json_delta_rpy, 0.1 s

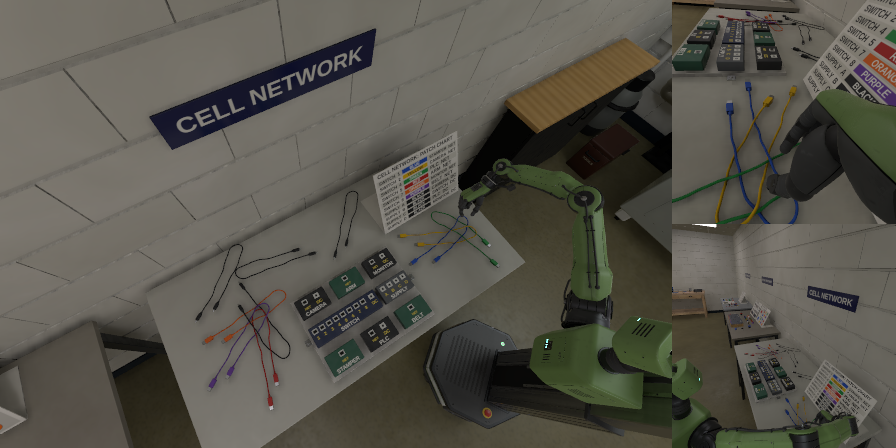R 475 -432 944, -23 40 -89, 86 51 1, 16, tips 15 25 124, 15 68 125, 6 43 74, -10 41 66. Base. Camera 743 353 2116, 16 -39 -91, -91 -42 2

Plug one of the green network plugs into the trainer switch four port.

{"arm": {"position": {"x": -5.2, "y": 16.1, "z": 3.5}, "rotation": {"roll": 1.2, "pitch": 1.1, "yaw": 2.0}}}
